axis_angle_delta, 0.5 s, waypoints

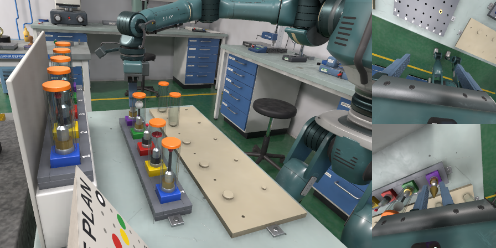R 543 -381 942, 0 0 -100, -31 -95 0, 28. L 371 250 1159, 0 0 -100, 0 -100 0, 110. Base. Camera 794 304 1213, -49 -76 -42, -86 51 8

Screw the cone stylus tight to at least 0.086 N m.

right position: 0.0 0.0 -0.1; rotation: 0.05 0.00 1.00 4.1; gripper: 1.5
left position: 0.0 0.0 0.0
